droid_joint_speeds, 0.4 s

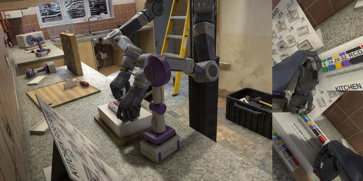R joints -1 61 -89 74 28 -63 65, 501 125 971, 1 1 -100, 93 36 1, 0, tips 18 41 104, 19 53 104, 7 43 70, -10 41 62, -22 40 56. L joints 43 29 -40 85 9 -71 16, 563 322 976, 0 0 -100, -96 -28 0, 0, tips 10 -42 105, 26 -55 108, 6 -44 74, -10 -42 66, -22 -40 59. Torso joints 729. Base. Camera 868 1016 1402, -41 -83 -37, -87 48 -10

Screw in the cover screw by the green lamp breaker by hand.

[0.00, 0.00, 0.00, 0.00, 0.00, 0.00, 0.00, 0.99, 0.000, 0.000, 0.000, 0.000, 0.000, 0.000, 0.000, 0.000, 0.000, 0.000, 0.000, 0.000, 0.000, 0.000, 0.000, 0.00, 0.00, 0.00, 0.00, 0.00, 0.00, 0.00, 0.97, 0.021, 0.015, 0.001, -0.020, -0.016, 0.000, 0.000, 0.000, 0.000, 0.000, 0.000, 0.000, 0.000, 0.000, 0.000, 0.000, 0.000, 0.000, 0.000]
